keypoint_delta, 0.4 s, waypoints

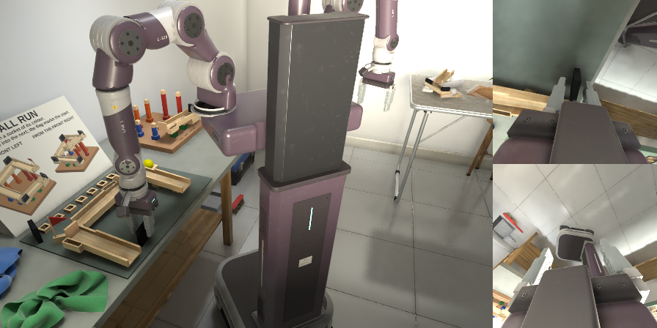R 467 469 1193, 0 100 0, 69 0 -72, 94. L -287 642 709, 0 100 0, 98 0 -21, 36. Base. Camera 690, 0 52 85, 100 0 0

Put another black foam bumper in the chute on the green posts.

R500500500500501499501500500 L500499500471501506530501494 B500500500
